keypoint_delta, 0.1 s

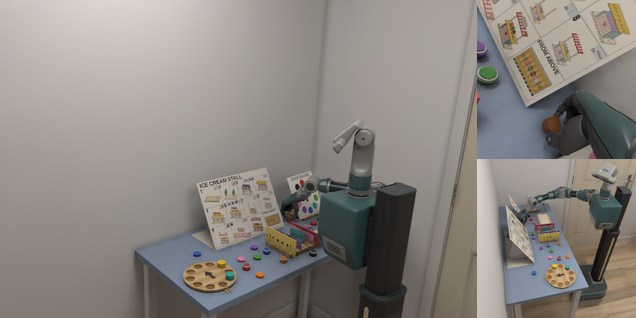R 287 879 2016, 6 99 14, -92 0 39, 15, tips 15 26 124, 15 68 125, 6 44 72, -10 40 64, -21 39 57. Base. Camera 910, 1 28 96, 100 -4 0

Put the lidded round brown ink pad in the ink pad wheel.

R497470497487499506515499494t501514496i502486496m500500497r500500498l501500498
